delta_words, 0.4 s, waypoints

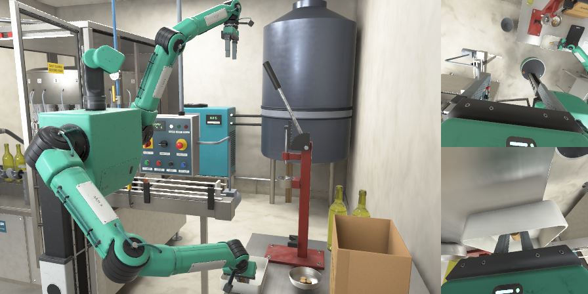R 81 691 1132, 17 79 59, -96 -1 28, 23. L 50 -153 1614, 0 100 0, -28 0 -96, 110. Camera 714, 0 17 99, 100 0 0

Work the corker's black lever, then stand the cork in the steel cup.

R right 2 up 69 away 5 ccw 2 tipright 2 close 6 L right 0 tipaway 0
